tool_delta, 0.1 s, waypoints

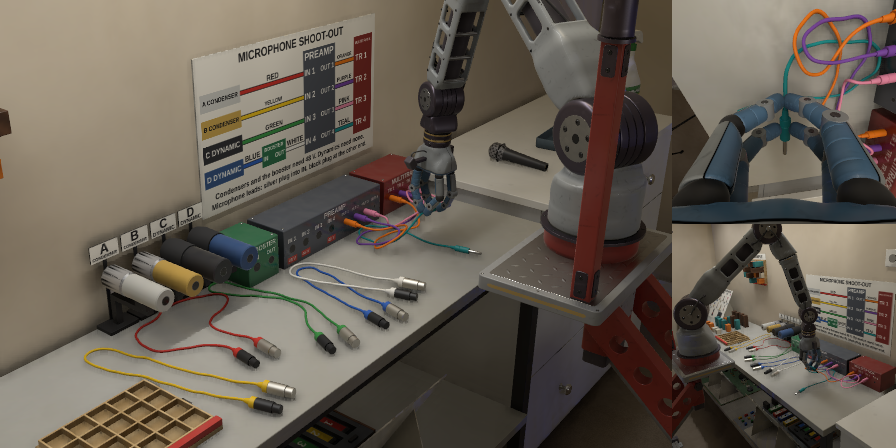R 210 766 1801, -4 100 2, -68 -5 73, 0, tips 19 -6 147, 18 7 148, -18 13 146, -18 -11 145. Base. Camera 866, 0 41 91, 100 0 0

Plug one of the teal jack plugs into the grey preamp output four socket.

R491533502498505426500t500516492i500476487m500481491r500517492 B500500500
